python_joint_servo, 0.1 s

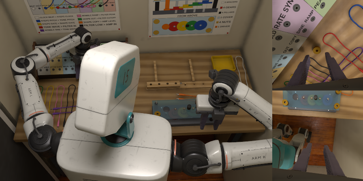R joints 144 80 -91 138 -42 115 -115, 200 -300 268, 0 0 -100, 8 -100 0, 36. L joints 97 35 -106 73 100 -96 2, 508 280 59, -21 15 -97, -56 -83 0, 46. Torso joints 362. Base. Camera -299 -128 1178, 56 10 -82, 13 -99 -3
right.servo_j([2.521, 1.397, -1.594, 2.404, -0.724, 2.011, -2.012])
right.gripper.move(0.036)
left.servo_j([1.699, 0.611, -1.848, 1.276, 1.742, -1.670, 0.039])
left.gripper.move(0.046)
torso.move(0.362)
base.move(0.000, 0.000, 0.000)

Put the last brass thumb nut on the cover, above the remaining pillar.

right.servo_j([2.520, 1.396, -1.595, 2.403, -0.725, 2.011, -2.013])
left.servo_j([1.687, 0.610, -1.848, 1.271, 1.735, -1.660, 0.036])
